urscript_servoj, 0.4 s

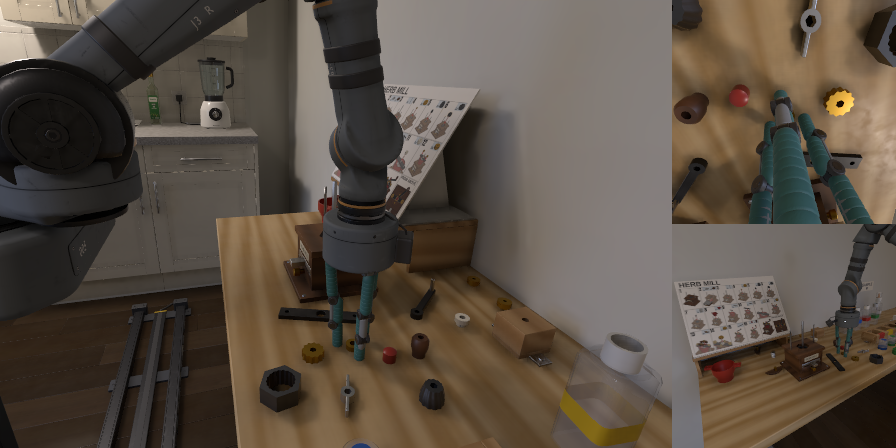R joints 36 -43 41 125 -5 16 65, 491 -53 14, 0 -1 -100, -87 -49 0, 34. Torso joints 776. Base. Camera 304 -489 381, 31 88 -36, 95 -31 4
servoj([0.6264, -0.7589, 0.7146, 2.1832, -0.0948, 0.2786, 1.1425])
rq_move(188)
set_torso([0.776])
set_base([0.000, 0.000, 0.0000])

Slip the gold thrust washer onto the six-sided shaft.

servoj([0.6280, -0.7597, 0.7139, 2.1844, -0.0900, 0.2766, 1.1384])
rq_move(255)
